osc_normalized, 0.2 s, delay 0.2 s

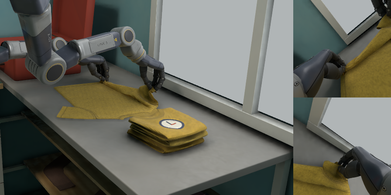R 594 -3 60, 11 0 -99, 99 -3 11, 0, tips 16 41 123, 22 56 126, 4 55 125, -13 51 122, -28 53 109. L 518 245 25, 42 -1 -91, -91 3 -42, 0, tips 16 -49 121, 21 -57 126, 3 -52 124, -12 -48 122, -28 -50 109. Base. Camera -205 -1252 527, 50 80 -33, 86 -51 5

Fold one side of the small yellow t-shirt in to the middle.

[0.046, -0.003, -0.032, -0.004, 0.032, -0.001, 1.00, 0.000, 0.000, 0.000, 0.000, 0.000, 0.000, 0.000, 0.000, 0.000, 0.000, 0.000, 0.000, 0.000, 0.000, 0.000, 0.000, 0.000, 0.000, 0.000, 0.000, 0.000, 1.00, 0.000, 0.000, 0.000, 0.000, 0.000, 0.000, 0.000, 0.000, 0.000, 0.000, 0.000, 0.000, 0.000, 0.000, 0.000, 0.000, 0.000, 0.000]
